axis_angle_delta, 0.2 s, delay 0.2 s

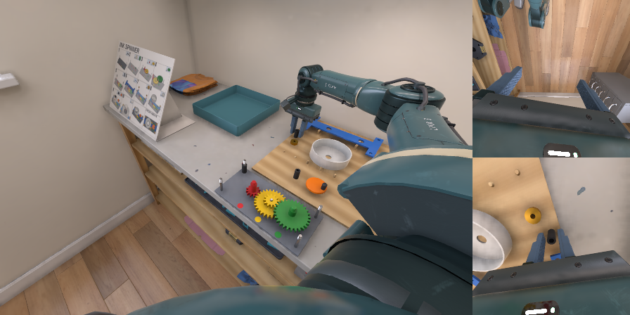R 464 -602 31, 0 -1 -100, 99 11 0, 26. L 289 269 150, 0 0 -100, 0 100 0, 110. Base. Head -36 42. Camera 97 -49 457, 60 -44 -67, -59 -81 0

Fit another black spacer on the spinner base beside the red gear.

right position: 0.0 0.0 0.0; gripper: 0.0
base: 0.0 0.0 0.0
